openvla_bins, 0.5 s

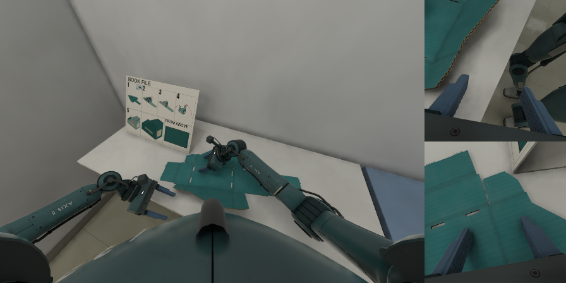R -40 106 680, -64 39 66, 28 -69 67, 70. L -164 237 525, 78 51 37, -15 72 -68, 74. Base. Head 0 46. Camera 577, 0 -70 -71

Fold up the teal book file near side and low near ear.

128 128 128 128 128 128 162 127 129 130 127 129 127 171 128 128 128 128 128
